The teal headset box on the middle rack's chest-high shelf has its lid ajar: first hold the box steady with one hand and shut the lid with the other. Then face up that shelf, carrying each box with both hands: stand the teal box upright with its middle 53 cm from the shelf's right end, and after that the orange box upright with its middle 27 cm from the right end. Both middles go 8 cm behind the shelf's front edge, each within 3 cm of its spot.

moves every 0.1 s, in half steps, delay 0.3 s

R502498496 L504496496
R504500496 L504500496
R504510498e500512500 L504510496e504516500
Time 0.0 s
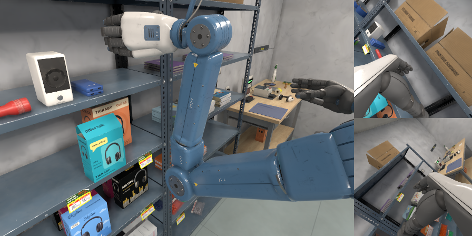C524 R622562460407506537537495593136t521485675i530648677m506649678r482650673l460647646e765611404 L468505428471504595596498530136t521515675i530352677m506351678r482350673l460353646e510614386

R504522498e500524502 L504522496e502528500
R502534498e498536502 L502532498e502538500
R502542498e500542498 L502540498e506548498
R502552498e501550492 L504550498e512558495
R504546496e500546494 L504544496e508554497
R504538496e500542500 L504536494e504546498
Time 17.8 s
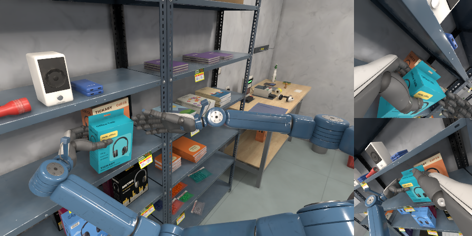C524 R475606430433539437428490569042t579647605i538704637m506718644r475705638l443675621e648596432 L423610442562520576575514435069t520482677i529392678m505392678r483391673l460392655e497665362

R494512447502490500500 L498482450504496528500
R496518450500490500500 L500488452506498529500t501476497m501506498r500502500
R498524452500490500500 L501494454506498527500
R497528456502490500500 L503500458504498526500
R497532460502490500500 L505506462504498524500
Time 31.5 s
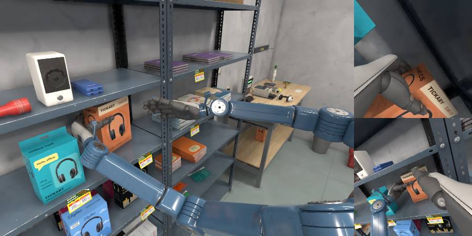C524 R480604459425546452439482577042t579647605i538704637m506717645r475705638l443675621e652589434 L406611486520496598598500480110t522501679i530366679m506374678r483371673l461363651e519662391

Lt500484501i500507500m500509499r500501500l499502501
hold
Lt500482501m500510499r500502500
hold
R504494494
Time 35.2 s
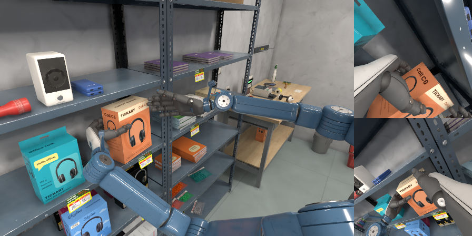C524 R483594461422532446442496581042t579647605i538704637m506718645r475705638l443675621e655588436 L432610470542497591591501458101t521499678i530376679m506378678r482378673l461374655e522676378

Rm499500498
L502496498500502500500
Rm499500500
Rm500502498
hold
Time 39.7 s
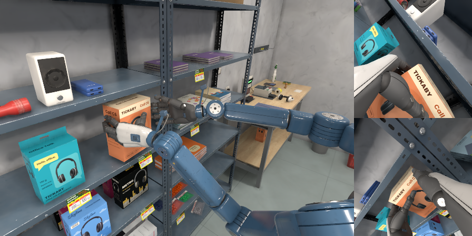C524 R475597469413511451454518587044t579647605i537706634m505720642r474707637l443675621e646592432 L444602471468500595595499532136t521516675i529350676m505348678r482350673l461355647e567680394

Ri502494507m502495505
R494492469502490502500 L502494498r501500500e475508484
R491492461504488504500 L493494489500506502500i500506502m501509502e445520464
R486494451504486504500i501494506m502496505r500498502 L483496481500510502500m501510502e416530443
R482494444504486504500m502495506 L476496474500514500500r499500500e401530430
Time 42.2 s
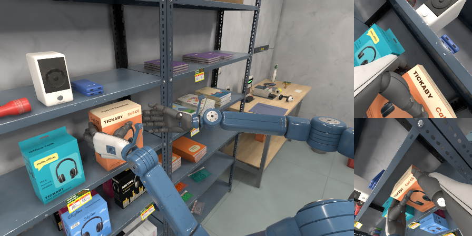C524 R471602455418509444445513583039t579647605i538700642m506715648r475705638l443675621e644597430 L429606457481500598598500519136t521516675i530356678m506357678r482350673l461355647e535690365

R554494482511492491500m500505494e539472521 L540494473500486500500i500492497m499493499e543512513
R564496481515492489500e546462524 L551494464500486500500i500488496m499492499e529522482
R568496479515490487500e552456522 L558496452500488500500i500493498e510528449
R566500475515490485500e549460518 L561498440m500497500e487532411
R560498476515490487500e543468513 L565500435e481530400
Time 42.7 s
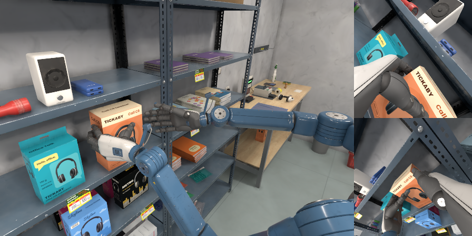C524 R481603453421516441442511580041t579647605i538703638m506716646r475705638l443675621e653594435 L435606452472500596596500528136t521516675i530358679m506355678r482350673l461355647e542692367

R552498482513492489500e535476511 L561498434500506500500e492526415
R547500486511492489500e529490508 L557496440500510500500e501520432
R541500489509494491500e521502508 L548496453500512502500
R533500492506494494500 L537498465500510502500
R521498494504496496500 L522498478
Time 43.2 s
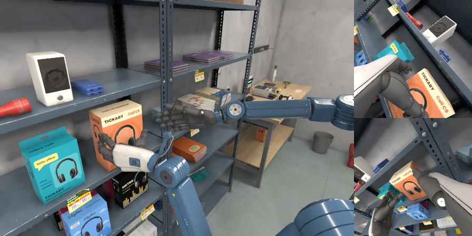C524 R496604449427531439438508578042t579647605i538703637m506718645r475705638l443675621e668579440 L449606437468500595595499532136t521516675i530352677m505351678r482350673l461355647e543700348

L511498489
R502496496
hold
R504496496
hold
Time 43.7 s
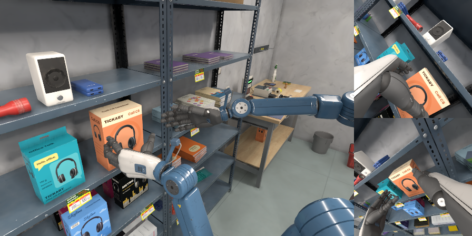C524 R503605447431538438436508577042t579647605i538703637m506718645r475705638l443675621e674576442 L457606430474500596596500526136t521516675i530352677m505351678r482350673l461355647e544702338

hold
hold
hold
hold
hold
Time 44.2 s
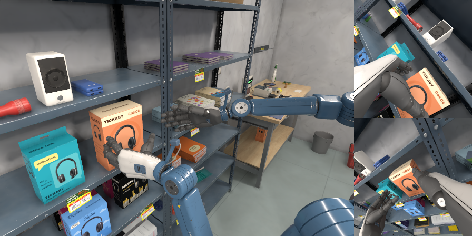C524 R503605447431537438436508576042t579647605i538703637m506718645r475705638l443675621e674576442 L457606429474500597597500526136t521516675i530352677m505351678r482350673l461355647e544702338

hold
hold
hold
hold
hold
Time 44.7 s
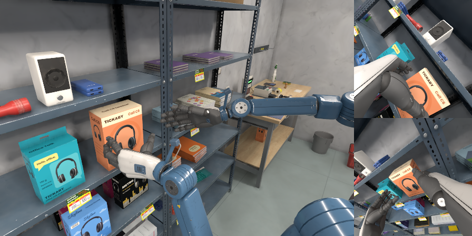C524 R503605447431537438436508576042t579647605i538703637m506718645r475705638l443675621e674576442 L457606429474500597597500526136t521516675i530352677m505351678r482350673l461355647e544702338

hold
hold
hold
hold
hold
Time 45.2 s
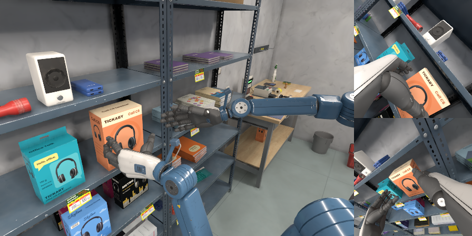C524 R503605447431537438436508576042t579647605i538703637m506718645r475705638l443675621e674576442 L457606429474500597597500526136t521516675i530352677m505351678r482350673l461355647e544702338

done
